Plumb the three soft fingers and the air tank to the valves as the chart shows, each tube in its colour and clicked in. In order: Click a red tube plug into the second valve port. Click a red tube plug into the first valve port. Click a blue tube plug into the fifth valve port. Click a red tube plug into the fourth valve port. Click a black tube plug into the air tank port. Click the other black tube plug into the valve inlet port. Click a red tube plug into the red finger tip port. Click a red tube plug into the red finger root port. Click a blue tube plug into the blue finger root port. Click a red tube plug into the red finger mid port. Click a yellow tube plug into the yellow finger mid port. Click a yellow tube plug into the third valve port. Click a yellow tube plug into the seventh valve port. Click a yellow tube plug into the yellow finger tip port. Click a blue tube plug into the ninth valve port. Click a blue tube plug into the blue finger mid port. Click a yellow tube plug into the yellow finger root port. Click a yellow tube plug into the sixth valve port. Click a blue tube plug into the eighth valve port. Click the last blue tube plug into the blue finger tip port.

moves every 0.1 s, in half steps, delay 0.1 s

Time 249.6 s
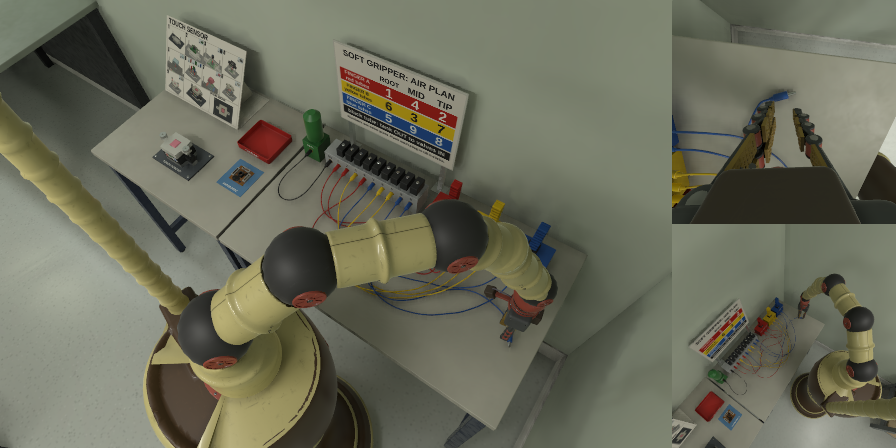C558 R590811348500600499446499416027e530656335

R496498502500518500500
R497496500500508500500
hold
R497496500
R497496500501500498500
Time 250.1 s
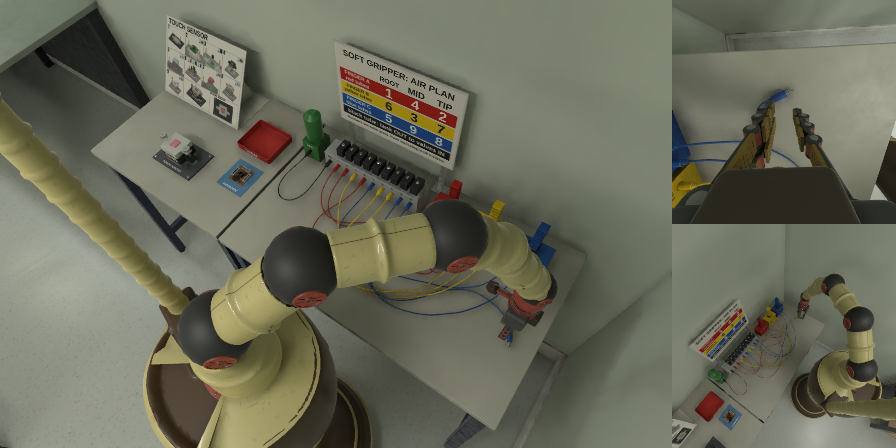C558 R590811348500600499439499421027e530656335

hold
R497496500
R497496500500502500500
R499498502500508500500
R500498503500516500500
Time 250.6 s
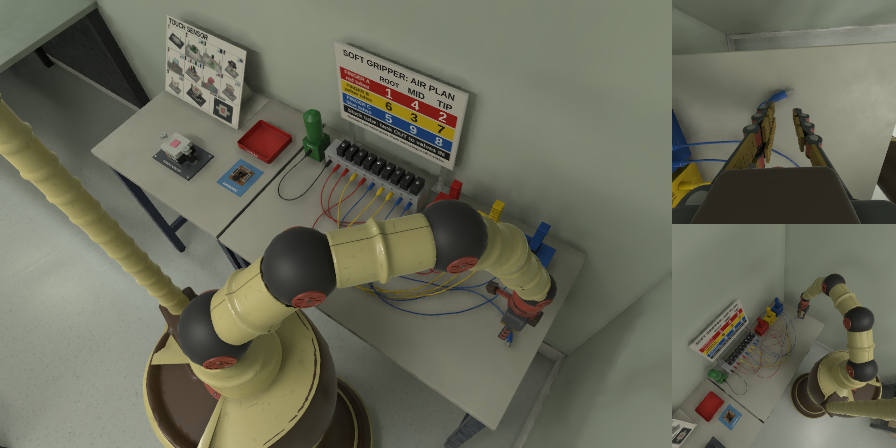C558 R590811348500600500437500422027e530656335

R503500502500534500500
R506500502500550500500
R508502503500562500500
R509502505500570500500
R511502506500574500500
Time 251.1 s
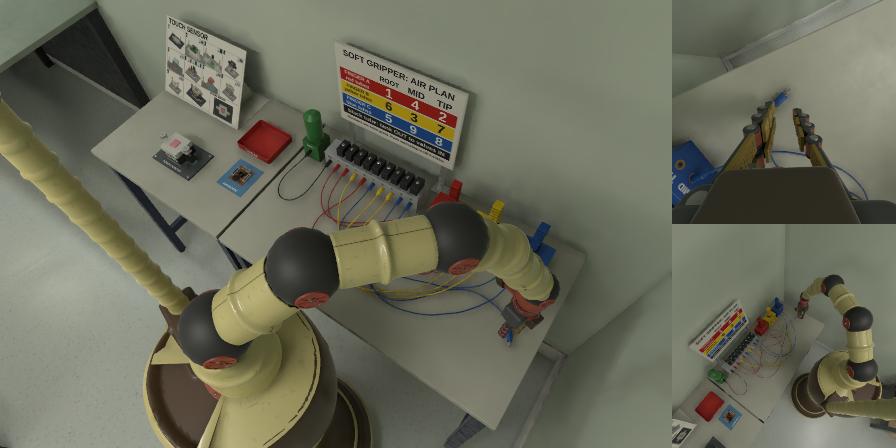C558 R592812349499600500413500451027e531657335

R512502504500572500500
R512502504498568499500
R509502505500564497500
R505504504501554498500
R503506502500542500500
